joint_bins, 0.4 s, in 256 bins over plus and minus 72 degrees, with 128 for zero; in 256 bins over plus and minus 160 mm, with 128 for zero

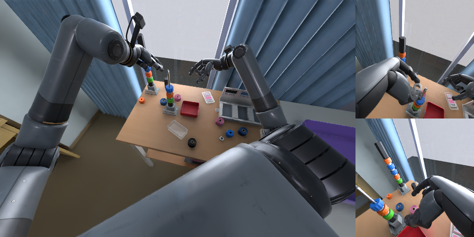R joints 1 47 21 111 86 -76 32, 530 -350 192, -1 78 -63, 99 -7 -11, 33, tips 17 12 123, 27 80 125, 6 44 75, -13 40 66. L joints 60 21 -31 97 -132 79 -102, 533 -162 306, -10 -67 -73, -99 1 13, 9, tips 17 -27 124, 25 -60 125, 6 -44 69, -13 -41 61. Torso joints 596. Base. Head -27 56. Camera 113 -32 578, 50 -26 -83, -46 -89 0

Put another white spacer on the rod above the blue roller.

128 128 128 128 128 128 128 87 128 128 128 128 128 128 128 128 128 128 128 128 133 123 125 121 126 127 130 0 128 128 128 128 128 128 128 128 128 128 128 128 128 128 128 128 128 128
